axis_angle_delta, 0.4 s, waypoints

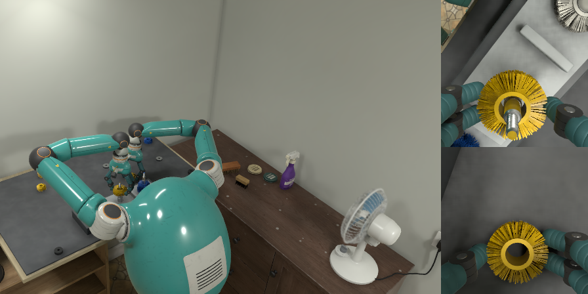R 462 -116 28, -8 16 -98, 90 44 0, 45, tips 0 -30 145, 12 32 146, -12 32 146. L 320 33 116, -5 7 -100, 81 58 0, 50, tips 0 33 145, 12 -33 146, -12 -34 146. Base. Camera -915 769 1323, 57 -61 -56, -67 -73 11

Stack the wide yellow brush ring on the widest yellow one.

right position: 0.0 0.0 0.0; rotation: -0.19 0.98 0.07 0.1; gripper: 2.8; thumb: 0.0 1.3 -0.3; index: 0.0 -1.2 -0.2; middle: 0.0 -1.1 -0.2
left position: 0.1 0.0 -4.1; rotation: -0.86 -0.46 -0.24 0.1; gripper: 3.5; thumb: 0.0 -1.3 -0.3; index: 0.0 1.2 -0.2; middle: 0.0 1.1 -0.2
base: 0.0 0.0 0.0
